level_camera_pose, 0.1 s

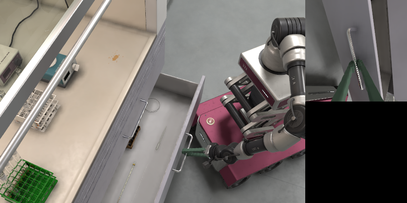R 141 1541 718, -68 66 32, -61 -75 23, 5. Camera 1673, -1 84 55, 100 1 0
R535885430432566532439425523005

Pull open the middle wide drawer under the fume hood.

R547885425432566532439425524000
